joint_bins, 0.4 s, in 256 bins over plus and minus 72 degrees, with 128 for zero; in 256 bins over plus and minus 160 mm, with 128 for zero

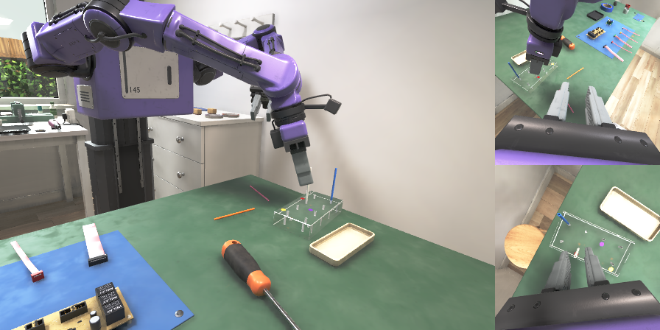R joints 105 -4 47 50 114 59 -9, 671 22 84, 28 19 -94, 56 -83 0, 27. L joints 139 51 34 122 -17 -16 127, 500 82 197, 35 -75 -56, -91 -42 0, 30. Torso joints 703. Camera 920 -483 267, -60 75 -29, 77 64 5

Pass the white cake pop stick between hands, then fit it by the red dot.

138 131 126 138 132 129 130 72 129 128 128 128 128 128 128 81 126
